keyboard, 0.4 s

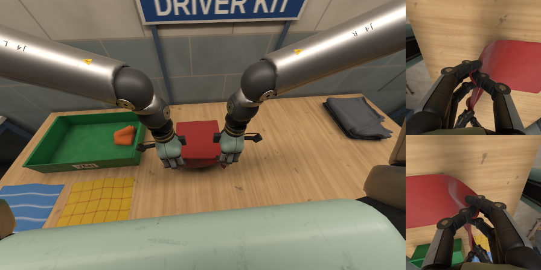R 80 464 216, -8 99 -15, 11 -14 -98, 0, tips 0 -2 143, 23 -6 142, 0 13 150, -23 -8 142. L -93 465 202, 11 99 -12, -8 13 99, 0, tips 0 5 145, 23 6 143, 0 -11 149, -23 5 144. Base. Head -5 55. Camera 652, 0 82 57, 100 0 0

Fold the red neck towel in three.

R> f8 s6 k1 L> f8 s6 k2
